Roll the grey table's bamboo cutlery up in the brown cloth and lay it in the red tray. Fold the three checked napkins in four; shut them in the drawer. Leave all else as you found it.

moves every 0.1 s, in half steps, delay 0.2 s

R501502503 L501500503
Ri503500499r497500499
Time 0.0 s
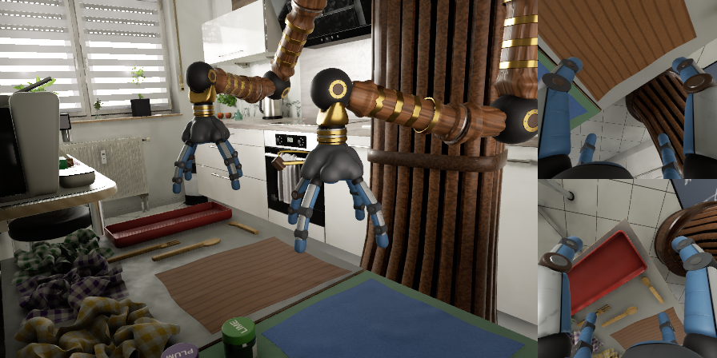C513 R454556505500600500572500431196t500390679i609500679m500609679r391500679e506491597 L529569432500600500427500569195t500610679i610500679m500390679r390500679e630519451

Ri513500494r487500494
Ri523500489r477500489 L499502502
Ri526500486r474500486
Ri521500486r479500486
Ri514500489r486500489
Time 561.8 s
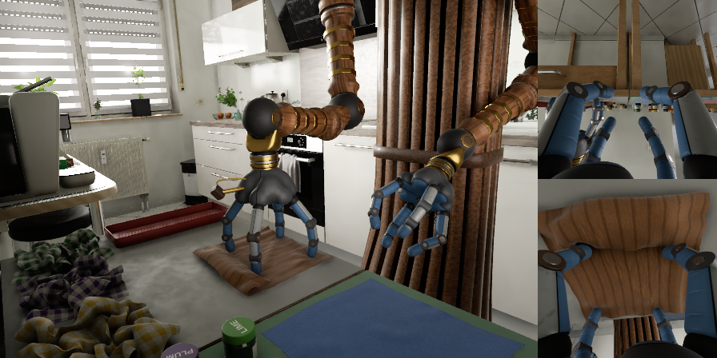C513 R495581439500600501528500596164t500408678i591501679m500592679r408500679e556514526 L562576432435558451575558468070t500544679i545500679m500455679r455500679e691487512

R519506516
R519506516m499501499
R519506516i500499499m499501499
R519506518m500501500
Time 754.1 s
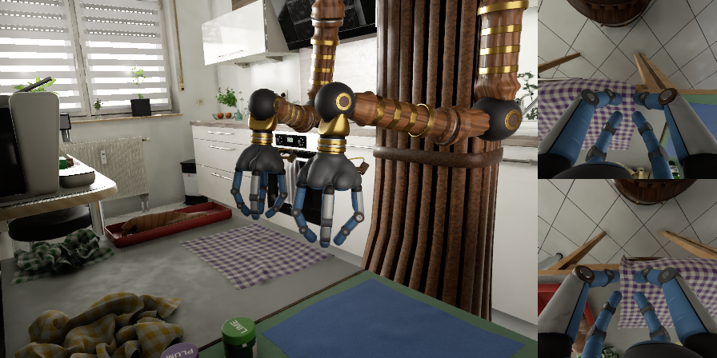C513 R487575487488599491485489402051t500465679i533500679m500535680r468500680e544517588 L525575435488599492598510485039t500530679i529500679m500471678r472500679e633520471

R509492508489498514500 L506492509491500512500
R508492510489498512500 L508494512489500514500
R510494508489500512500 L512494513489500514500
R510496510489500514500e493490525 L512494513489500514500
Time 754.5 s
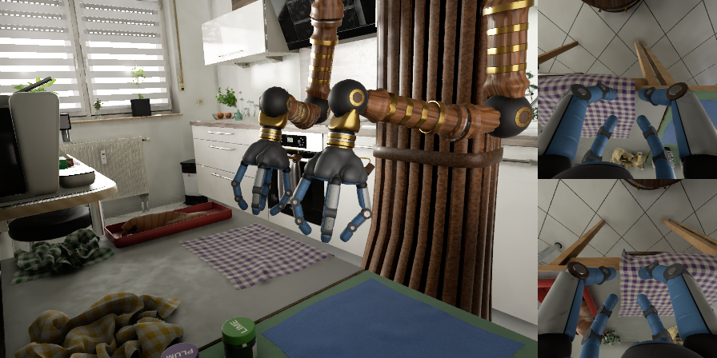C513 R489572487477596483488480403061t500460679i540500679m500540679r460500679e543513600 L526572436477596484597520484060t500540679i540500679m500460679r460500679e645518476

R512496511489500512500e493490525 L512496513489500514500
R512498511492500510500e496492518 L510498512491500512500
R510500508492500510500 L510500512492500510500
R509502506494500509500 L508500510494500509500
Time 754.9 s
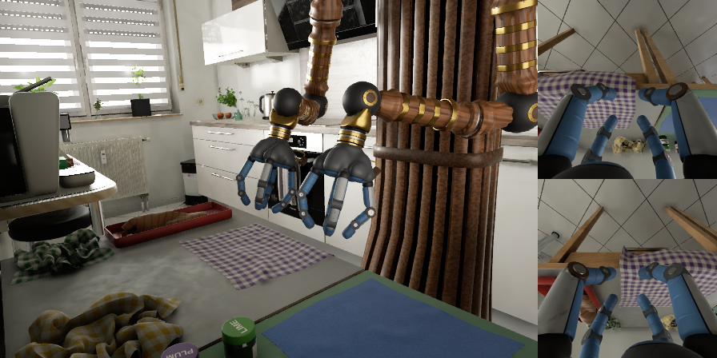C513 R491570489469592476490472405061t500460679i540500679m500540679r460500679e542510608 L528570438468592477594528482061t500540679i540500679m500460679r460500679e652516479

R507502508497500505500 L507500508495500505500
L503502507
R502502502498500502500
hold
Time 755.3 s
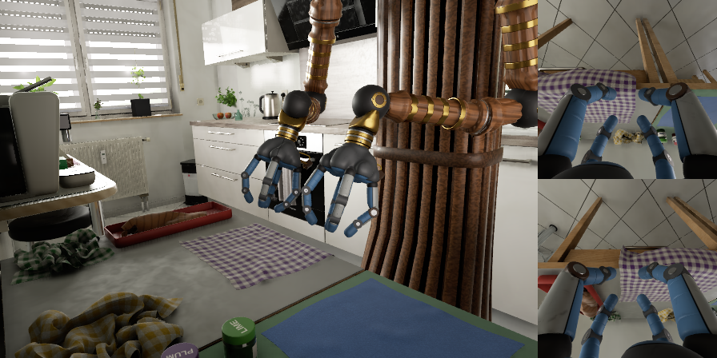C513 R492570490463589473492467406061t500460679i540500679m500540679r460500679e542508613 L530570440463589473592533480061t500540679i540500679m500460679r460500679e659514481

hold
R494500499500500498500 L494498499502500498500
R487498493503500495500 L487496493503500497500
R479496485506500493500 L476496487503500495500
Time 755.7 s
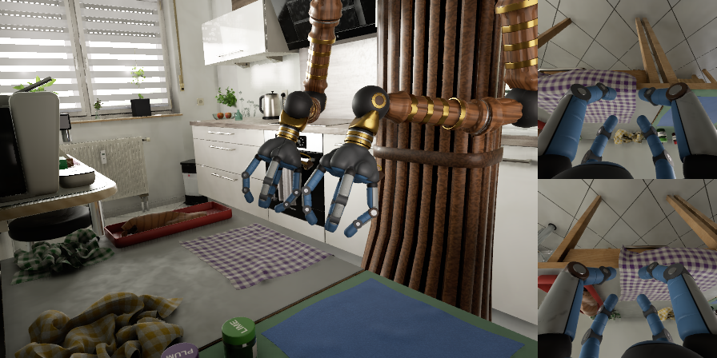C513 R492570490462588472492467406061t500460679i540500679m500540679r460500679e542508613 L529570440463589473592533480061t500540679i540500679m500460679r460500679e658515481

R472494480506500491500 L469494483506500491500
R465494474508500490500 L461492480508500490500
R461494471509500488500 L457494479509500488500
R461496471509500488500 L456496476509500488500
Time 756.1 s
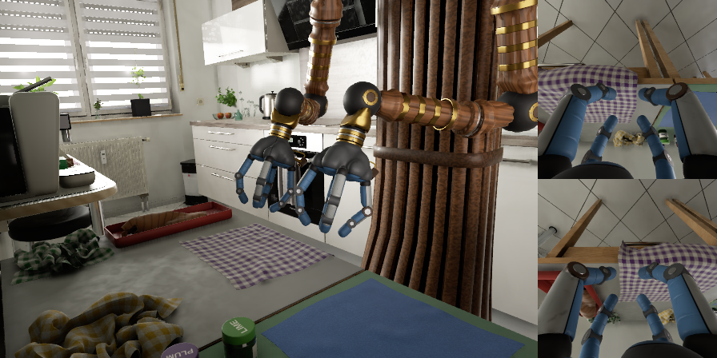C513 R487568486468592476490471405061t500460679i540500679m500540679r460500679e542513601 L524569436468592476594529482061t500540679i540500679m500460679r460500679e646518477

R461496473511500488500 L456496476509500488500
R461498471510500490500 L457496479509500488500
R463500472508500490500 L457498479509500488500
R463500472509502488500 L458498477509500488500
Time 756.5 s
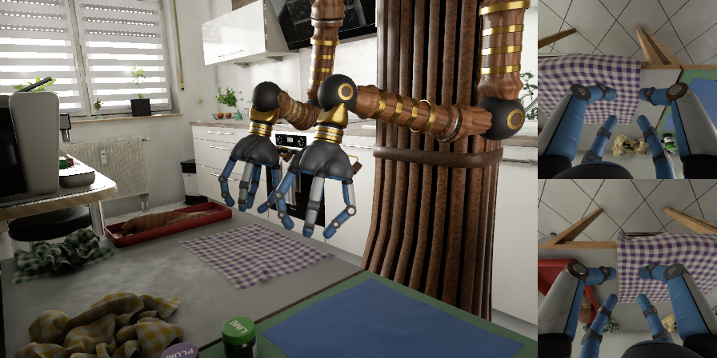C513 R479568479477596482488479403061t500460679i540500679m500540679r460500679e543517586 L515568431475595482596522483061t500540679i540500679m500460679r460500679e633520471

R463500472511502488500 L457498479509500488500
R463502470508500491500 L456502476508500490500
R462504469508500493500 L452504474508500491500
R458508467508500493500 L450508473506500491500
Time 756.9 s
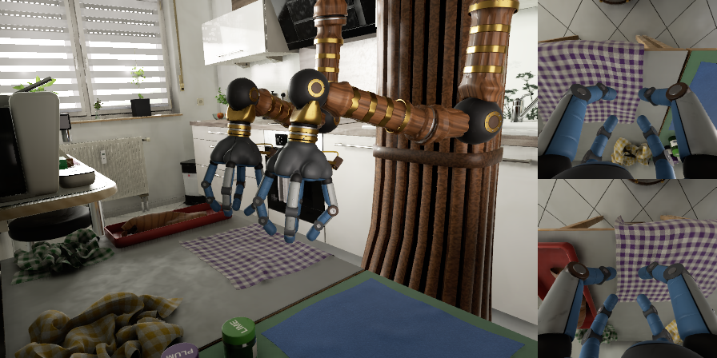C513 R471568473486598489486487402061t500460679i540500679m500540679r460500679e546520562 L506567426485598489598513484061t500540679i540500679m500460679r460500679e616520464

R458512465506500493500e497472362 L451512473506500491500
R460516467508502493500 L452514476506500491500
R466520468508500493500 L456518478506500493500
R468522477505500495500 L464522484506500493500
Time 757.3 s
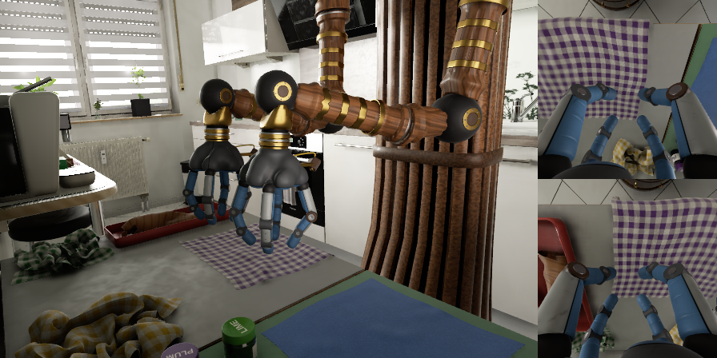C513 R462569465494600494486493401061t500460679i540500679m500540679r460500679e547517537 L495569420492600494599507485061t500540679i540500679m500460679r460500679e600517456

R477524485505500495500 L473524490506500493500
R487526493505500497500 L484526497503500497500
R495528497 L494528501500500498500
R500526502 L498524502500500500500
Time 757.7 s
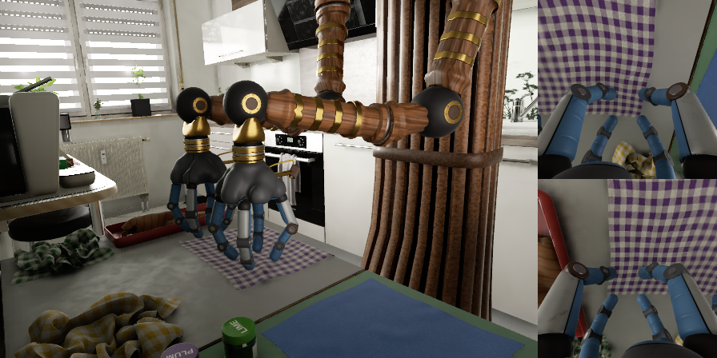C513 R455574459500600499486499401061t500460679i540500679m500540679r460500679e542511521 L487574415499600499599501485061t500540679i540500679m500460679r460500679e587512450

R501522504 L500518502
R501514504 L502512502
hold
hold
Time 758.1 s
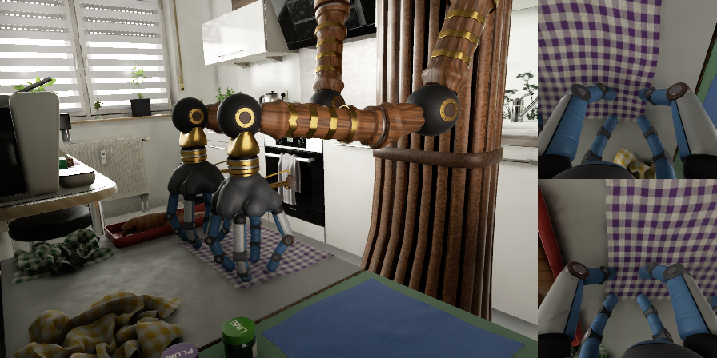C513 R454580458500600500486500401061t500460679i540500679m500540679r460500679e541511520 L486579415500600500599500485061t500540679i540500679m500460679r460500679e586512450

hold
hold
R502504502 L500504502
L500506502
R501504504 L502506502
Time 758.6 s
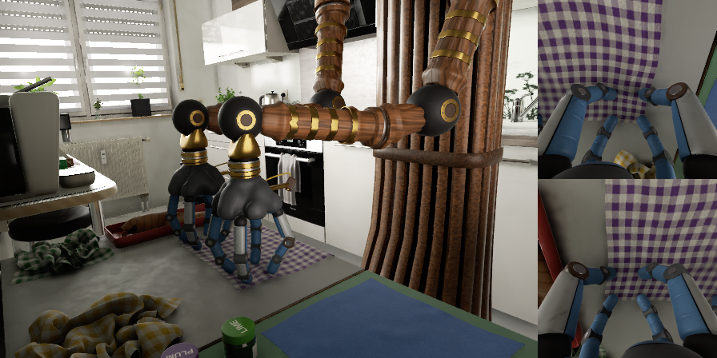C513 R454580458500600500486500401061t500460679i540500679m500540679r460500679e541511520 L486580415500600500599500485061t500540679i540500679m500460679r460500679e586512450

R501504504 L501504504
hold
hold
L502502502
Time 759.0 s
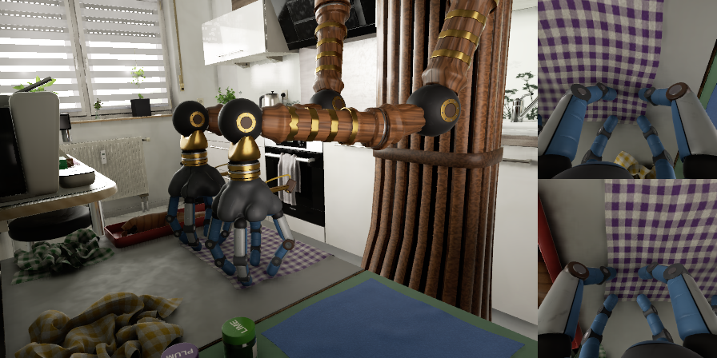C513 R454581458500600500486500401061t500460679i540500679m500540679r460500679e541511520 L486581415500600500599500485060t500540679i540500679m500460678r460500679e586512450

hold
R498502500 L498502500
R493504494 L495504495m500500501
R490506492 L490506492
R488506489 L488506489
R488506487r499501500 L490506490t500499500m499498501
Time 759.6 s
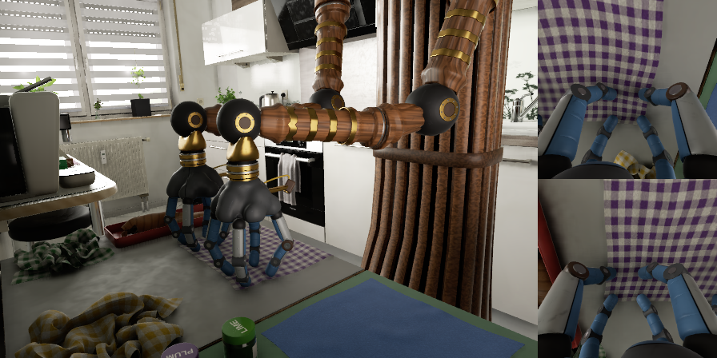C513 R453581457500600500486500401060t500460679i540500679m500539679r461499679e540510518 L484581414500600500599500485059t500540679i540501679m501462678r460500679e585511449

R488504489 L490506490
R488504489m499502500r498501500 L490506490t500499501i500499501m499497502
R488506489i500501499 L490504490t500500501m498496502
R488504489 L490504490
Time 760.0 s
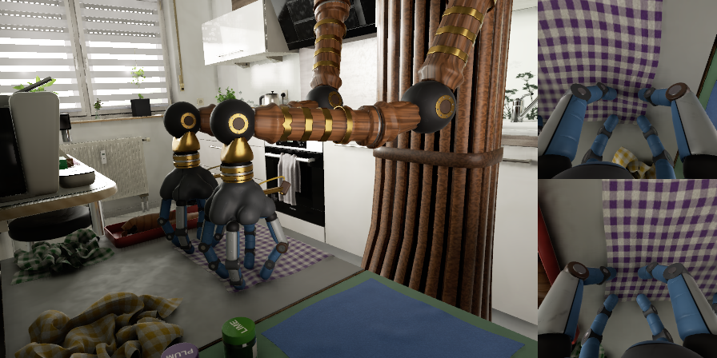C513 R450581454500600500486500401059t500460679i540499679m500539678r461500679e538508515 L482581412500600500599500485057t500539678i540501679m501462678r460500678e582510448

R488504489i501501500m499502501 L488506489m498496501
R491504492 L492506490i499499500m499496501
Rt500500501r498501501 Lt500501500
R500504502m500503502 Lm499496501
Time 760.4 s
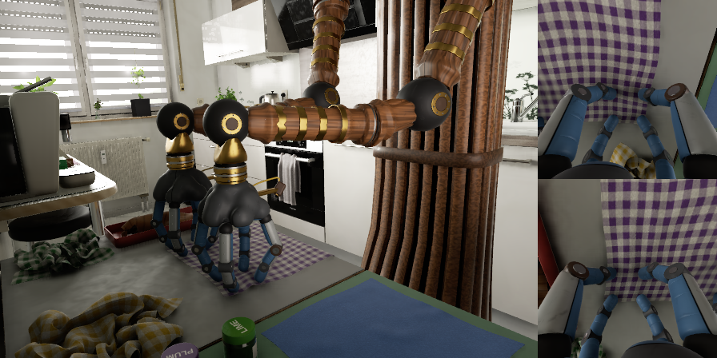C513 R447581451500600500486500401060t500460679i540500678m500539678r460500678e536506511 L480581409500600500599500485059t500539679i540500679m500461679r460500678e580508446

Li499499499
Lm500496501
hold
Lt500501500i501500500m500497501
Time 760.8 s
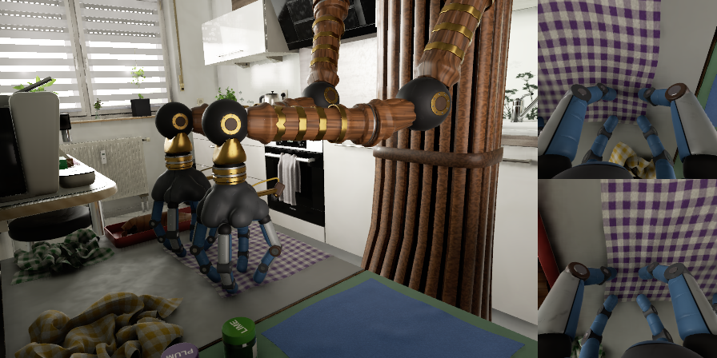C513 R447581451500600500486500401060t500460679i540500679m500539679r459500679e535506510 L479581409499600500599501485060t500540679i539499679m499460679r460500678e579508446

Rm500503501 Li501501500
L502504502
R503496505r500500501 L502496502
R505486505498502502500r500499500 L503486505498500502500
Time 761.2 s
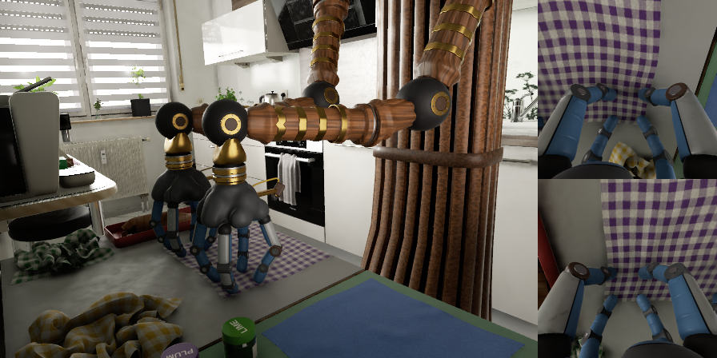C513 R447581450500600500486500401060t500460679i540500679m500539679r459500679e535506511 L479581409499600500599501485060t500540679i540500679m500460679r460500678e579508446

R507474506495502503500m500501500 L507472506497500503500m500499500
R510468510495500503500t500500499m500499499r501500499 L510466508495500503500m500502499
R517470514495500505500m500498499 L514468511495500505500
R523476519494500507500t500498499i502500500m500501499r498500500 L521476517494500507500t500503500i503500500m500499499r496500500
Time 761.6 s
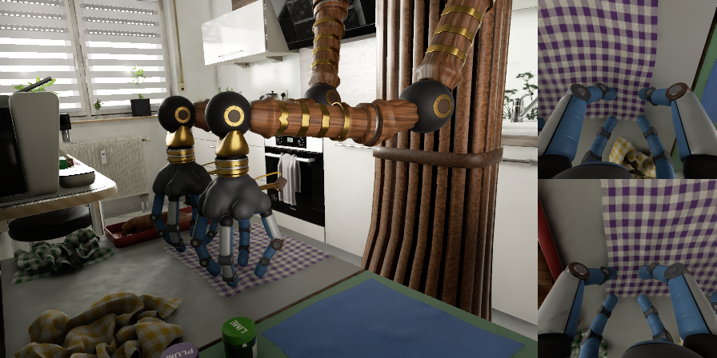C513 R448577451498600498485498401062t500460679i540500679m500542680r459500679e537507512 L480577409498600499599502485063t500540679i540500679m500457680r460500678e581509447

R529482527494500507500t500492500i508500500m500507500r492500500 L530480521494500509500t500508500i509500500m500492500r491500500
R536484532494500507500t500487500i513500500m500513500r487500500 L537482526494500507500t500513500i514500500m500487500r486500500
R541484537494500507500t500484500i516500500m500516500r484500500 L543484530492500507500t500516500i517500500m500483500r483500500
R545486540492500507500t500486500i515500500m500515500r485500500 L549486531492500507500t500513500i514500500m500486500r486500500
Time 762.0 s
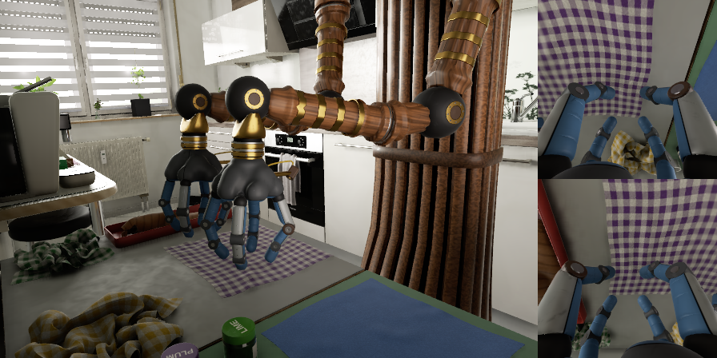C513 R453571455492600494485493401070t500455679i545500679m500545679r455500679e542512521 L486571412492600494599507485072t500546679i545500679m500454679r455500679e589513450

R548490543492500507500 L553490532494500507500t500508500
R548494545494500507500 L552492534494500507500
R548496545494500507500 L552494534494500507500
R548498543492500507500 L550498533494500509500
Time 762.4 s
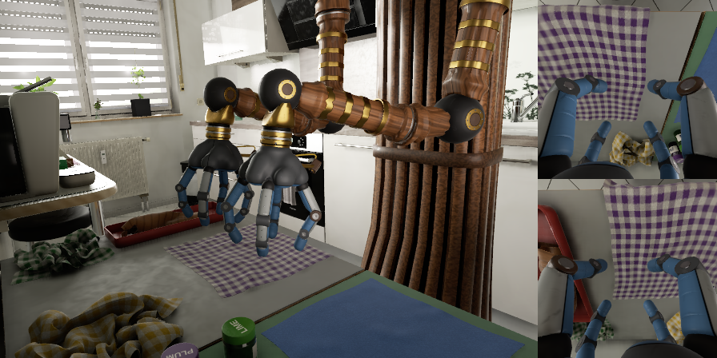C513 R464567464485598489486487402103t500439679i561500679m500561679r439500679e547519548 L498567420485598489598513485103t500562679i561500679m500439679r439500679e607518459

R545502540492500507500 L548500533492500509500
R541504539492500509500e484498585 L546502532492500509500
R541504537492500510500 L545504530492500510500
R541506537492500510500 L545504530491500512500
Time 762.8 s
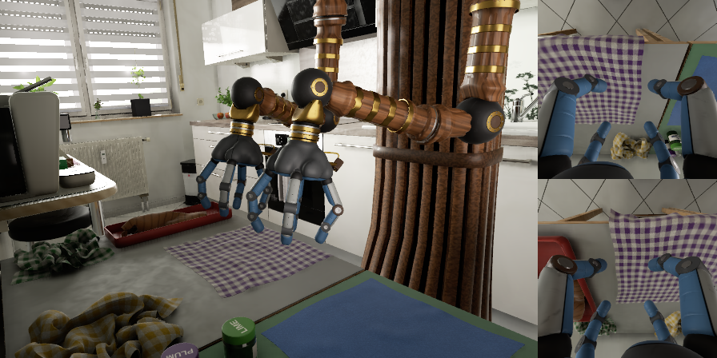C513 R473566472479597484487481403104t500439679i562500679m500562679r438500679e546520567 L507566426479597484597519484104t500562679i561500679m500438679r438500679e619520465

R541506537490500510500 L546504532489500512500
R541508537490498510500 L546506532490500510500
R541510537491498512500 L547510530492498510500
R541510537491500512500e491476560 L545510530491500512500
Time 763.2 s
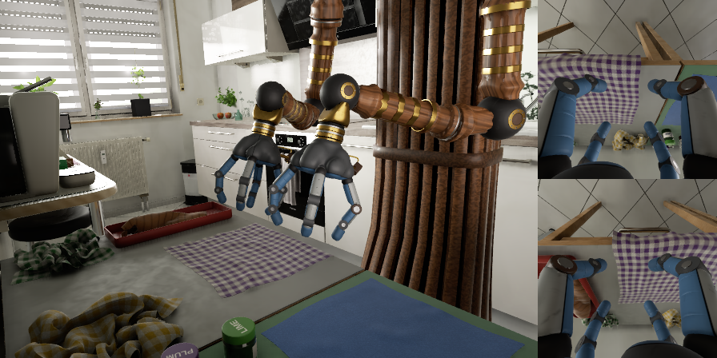C513 R483567480470592477489473404104t500438679i562500679m500562679r438500679e541515596 L518567433470592477595527482104t500562679i561500679m500438679r438500679e640519475

R538510533492500510500e494478550 L541510529491500512500
R535510530492500507500e498484536 L537510526492500510500
R526510524495500505500 L528510520494500507500
R517508516497498505500 L517506514497500503500
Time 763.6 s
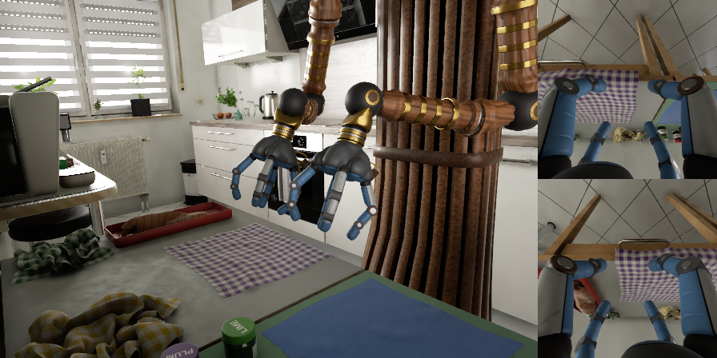C513 R490568486462588472492467406104t500438679i562500679m500562679r438500679e540510608 L526568438462588472592533481104t500562679i561500679m500438679r438500679e653516480

R509506508498498502500 L509504508498500502500
hold
hold
hold
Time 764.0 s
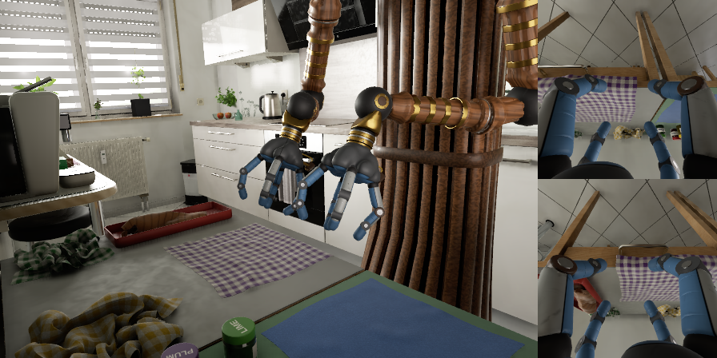C513 R493569489460587470493464407104t500438679i562500679m500562679r438500679e540507615 L529569440460587470591535480104t500562679i561500679m500438679r438500679e661514482

R505502505497500503500 L505504505498500502500
R509504508497500505500 L509506508497500505500
R510506512494502509500 L512508513494500509500
R513510515492502510500 L514508513492500510500
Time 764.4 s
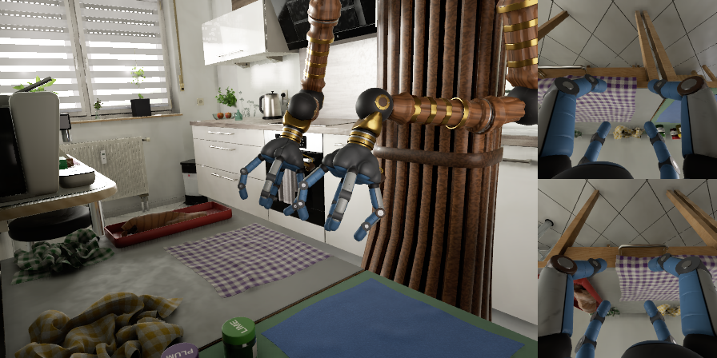C513 R494570489459586469494463407104t500438679i562500679m500562679r438500679e541506616 L530570440458586469591537480104t500562679i561500679m500438679r438500679e663513483

R515514515491500514500 L517512516489500512500
R515516515488500516500 L517516516488500516500
R514520513488500516500 L516520512488500516500
R510522510489500514500 L512522509488500516500
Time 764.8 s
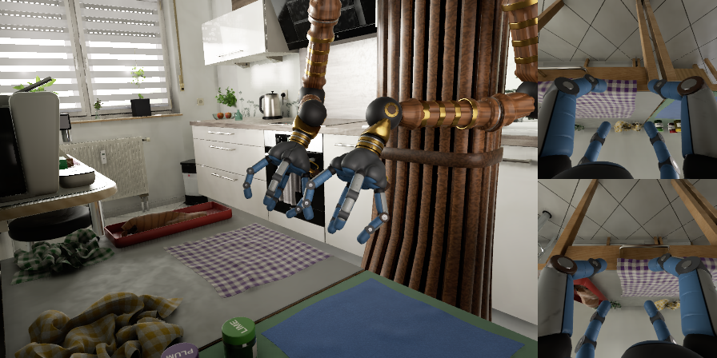C513 R497572492450578463497456410104t500438679i562500679m500562679r438500679e543503622 L533572443451579463587544477104t500562679i561500679m500438679r438500679e671509487

R507524508491500512500 L507524508489500514500
R505526505492500510500 L503526505492500510500
R502532502492500509500e501508488 L501532504494500509500
R500538502494500507500 L502538502494500507500
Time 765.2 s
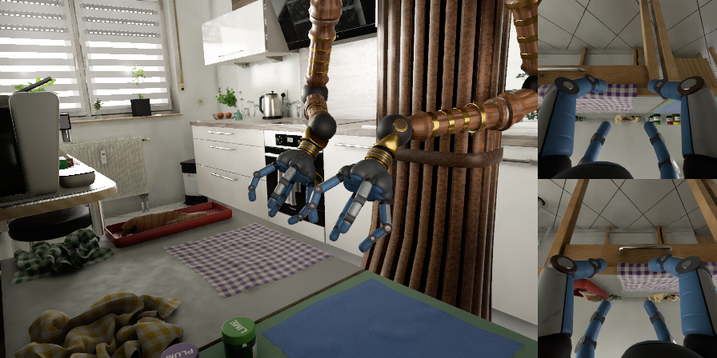C513 R498576493443571459501450413104t500438679i562500679m500562679r438500679e546501625 L535576443444571458583550473104t500562679i561500679m500438679r438500679e676506490

R500540502497498505500 L500538502495500505500
R498536502497498505500 L498536500497500505500
R496526499495500505500 L496528499497502505500
R494518499 L495516497497500503500
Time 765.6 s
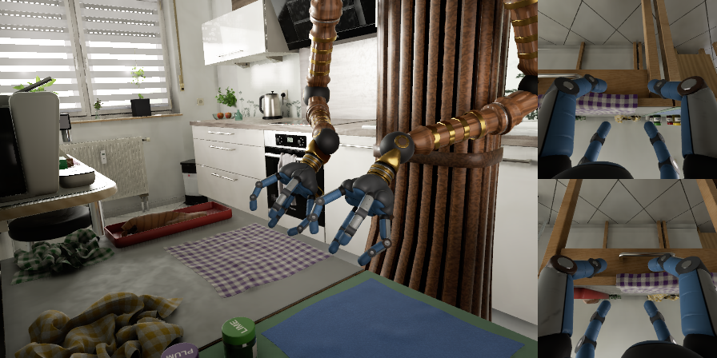C513 R498584492440566456505447415104t500438679i562500679m500562679r438500679e547502624 L534584443440566455580553472104t500562679i561500679m500438679r438500679e675505492

R485512493 L486508491
R475506484 L477506485
R473502482 L473504484
R477502483 L475502484
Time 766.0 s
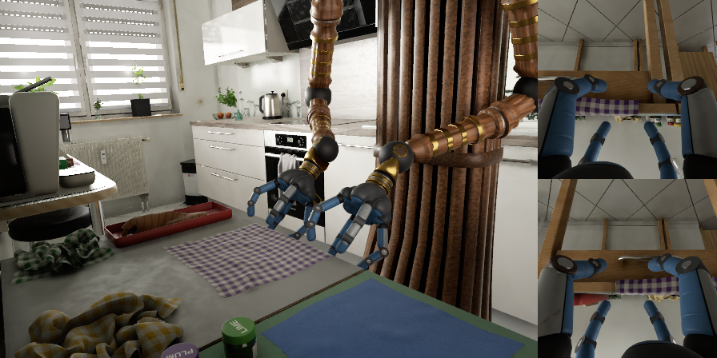C513 R495587491438564455505446416104t500438679i562500679m500562679r438500679e548504621 L532587441439564454579554471104t500562679i561500679m500438679r438500679e673506493

R479502485 L481502486
R482500488 L482500488
R485500493500500502500e488510479 L485500493
R491502496 L491500496
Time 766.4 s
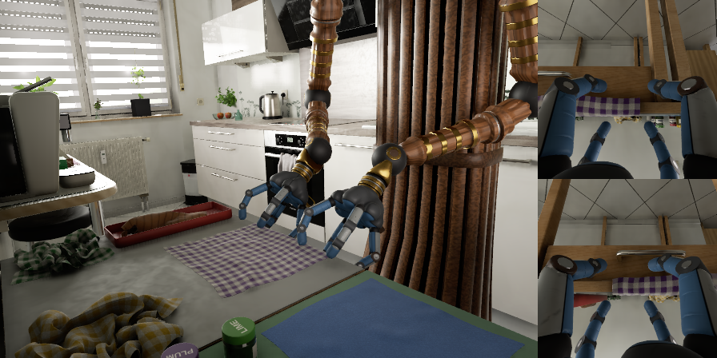C513 R489587486439565455505446416104t500438679i562500679m500562679r438500679e547506617 L526587437439564454579554471104t500562679i561500679m500438679r438500679e668509490

hold
L500502502
hold
hold
R494502499 L494500499
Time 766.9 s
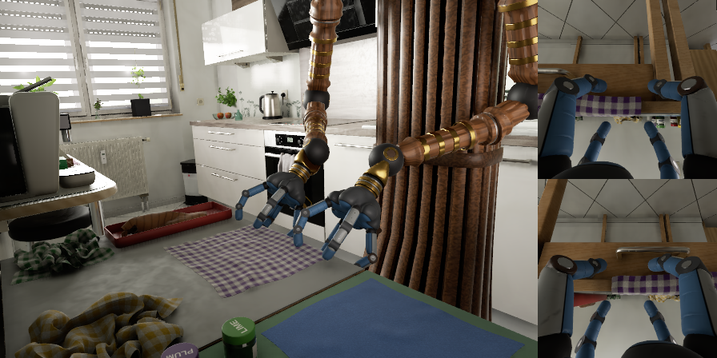C513 R488587485438564455506446416104t500438679i562500679m500562679r438500679e546507616 L524587436439565454579554471104t500562679i561500679m500438679r438500679e666511488

R487502493 L487500493
R486504491 L486502491
R488502491t500502500i497500500m500497500r503500500 L487502493t500497500i498500500m500503500r502500500
R495498497t500503499i495500499m500495499r505500499 L494498499t500496499i495500499m500505499r505500499
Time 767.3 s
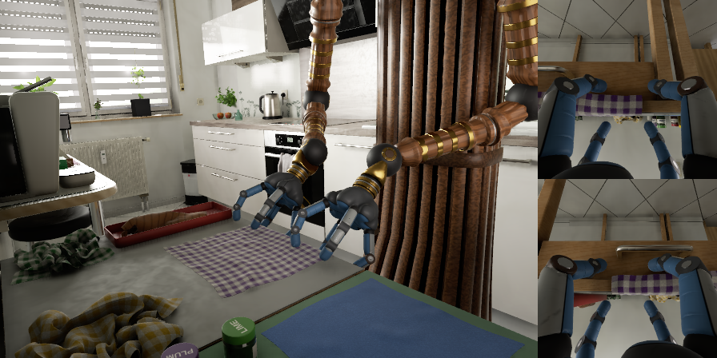C513 R486587484438564455505446416104t500438679i562500679m500562679r438500679e546507615 L522587434439565454579554471104t500562679i561500679m500438679r438500679e665511487

R501496504t500502500i498500500m500498500r502500500 L502494502t500498500i498500500m500502500r502500500
R505494507i499500500m500499500r501500500 L505494505t500499500m500501500
R507494508t500504500i494500499m500494499r506500499 L505494507t500495500i495500500m500506500r505500500
R509496508t500501500i498500500m500498500r502500500 L507496508t500498500i499500500m500502500r502500500
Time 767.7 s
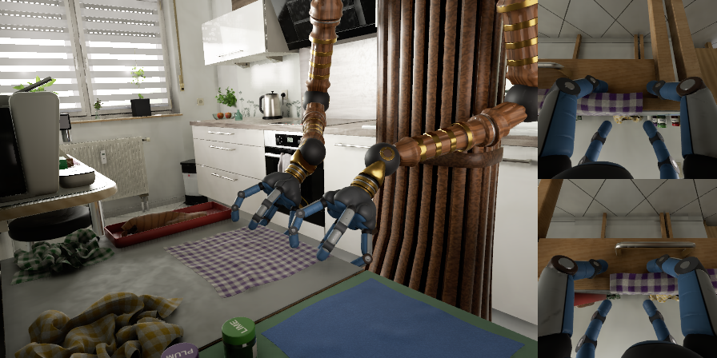C513 R485586483438564455506446416098t500441678i559500678m500559678r441500679e546508614 L521586433439565454579554471098t500559679i559500678m500441678r441500678e663512487

R510498508t500504500i496500500m500496500r504500500 L510498510t500495500i496500500m500504500r504500500
R512498511t500504501i497500501m500497501r503500501 L512498511t500495500i496500500m500504500r504500500
R512498511i496500501m500496501r504500501 L512498511
R508498510t500505500i496500500m500496500r504500500 L510496510t500495500i496500500m500504500r504500500
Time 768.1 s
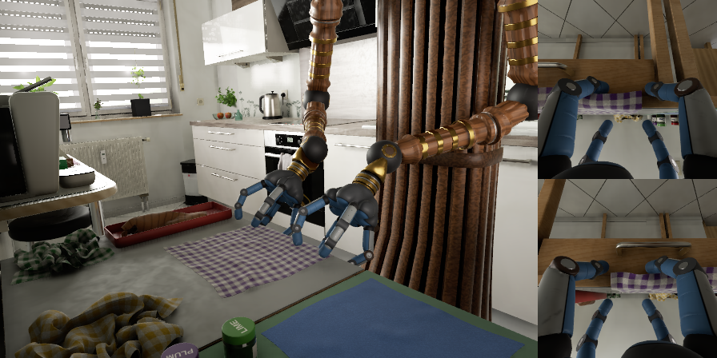C513 R487585484438564455506446416091t500444678i555500678m500555678r445500678e546507615 L523585435439565454579554471089t500554679i556500678m500445678r445500678e665511487

R507496508t500506500i495500500m500495500r505500500 L509494508t500495500i496500500m500504500r504500500
R507494508t500506500i495500500m500495500r505500500 L507494508t500495500i496500500m500504500
R507494508t500505500i495500500m500495500r505500500 L507496508t500495500i496500500m500504500r504500500
R507496506t500505500i495500500m500495500r505500500 L507496508t500496500i496500500m500504500r504500500
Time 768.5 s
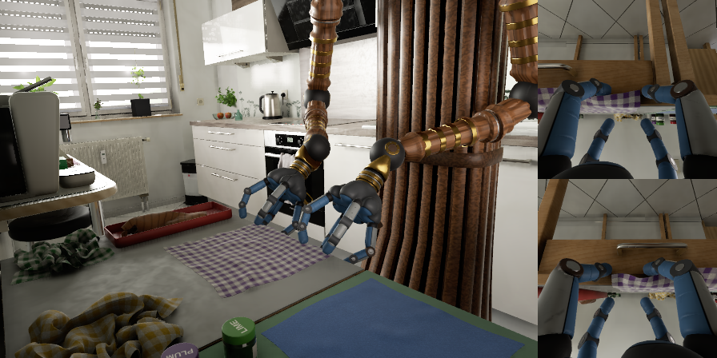C513 R489584486438564455506446416079t500451679i550500679m500550679r450500679e547506617 L525584436439565454579554471077t500547679i551500678m500450678r450500678e667510489

R505498505t500506500i495500500m500495500r505500500 L505498507t500495500i494500500m500504500r506500500
R503500505t500505500i495500500m500495500r505500500 L503498505i496500500m500504500r504500500
R503500505t500505500i495500500m500495500r505500500 L503498505t500495500i494500500m500504500r506500500
R505498505t500504500i495500500m500495500r505500500 L503498505m500504500
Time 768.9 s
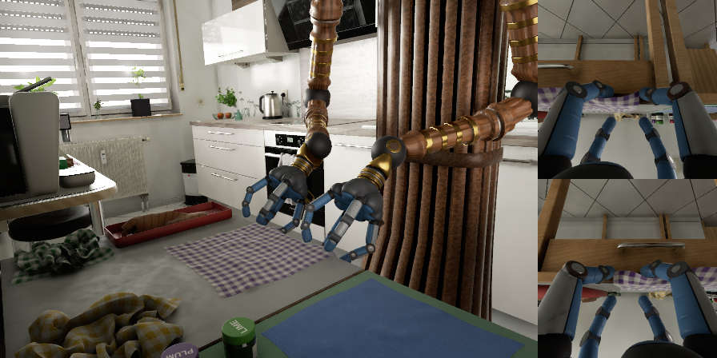C513 R490583487438564455506446416066t500458679i544500679m500544679r456500679e547505618 L526583437439565454579554471067t500542679i545500678m500455678r455500678e669509489

Rt500505500i495500500m500495500r505500500 L503498505t500495500i494500500m500504500r506500500
R503498505t500504500i495500500m500495500r505500500 L503498505m500504500
R503498505t500505500i495500500m500495500r505500500 L503500507t500496500i496500500m500506500r504500500
R503500505i495500500m500495500r505500500e490506490 L503500507t500496500i496500500m500504500r504500500
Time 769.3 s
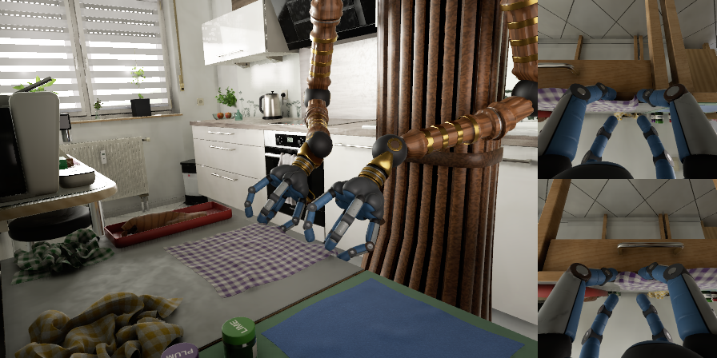C513 R490582487438564455506446416055t500464679i538500679m500538679r462500679e547505619 L527582438439565454579554471057t500536679i539500678m500460678r461500678e670509489

R503500505t500503499i496500499m500496499r504500499 L505498505t500496500m500506500
R503500505t500507497i490500496m500490496r511500496 Lt500496500i496500500r504500500
R505500505t500512495i484500493m500484493r516500493 L503500505t500496500i494500500m500504500r506500500
R505500505t500511495i485500493m500484493r515500493 L505500505t500496500i496500500m500504500r504500500
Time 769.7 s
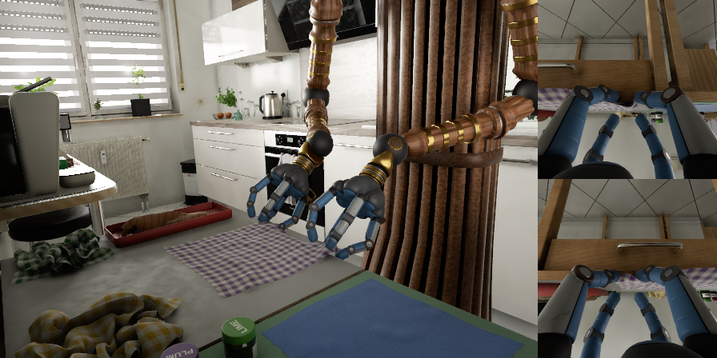C513 R491582488438564455506446416042t500470678i531500678m500531678r469500678e546504620 L528581438439565454579554471044t500531679i534500678m500466679r465500678e670508490

R503500507t500507497r510500495 L505500505t500495500i494500500m500504500r506500500
R503500505t500504499i495500498m500495498r505500498 L503500505t500495500m500504500
R503500505 L503500505t500495500i494500500m500507500r506500500
R503500505i498500500m500498500r502500500 L505500505t500496500m500504500
